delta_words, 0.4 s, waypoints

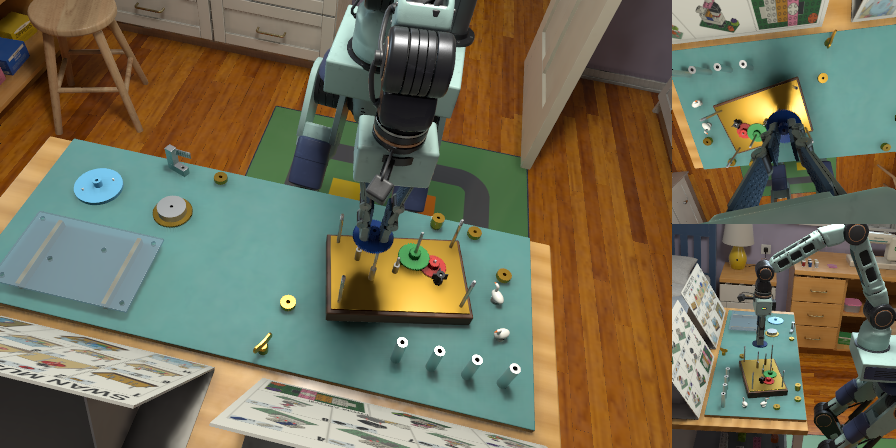R 111 601 467, 0 100 0, -100 0 5, 16. Base. Camera 772, 7 79 61, 100 -9 0

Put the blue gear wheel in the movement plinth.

R right 52 down 23 away 9 cw 12 close 15 B500500500
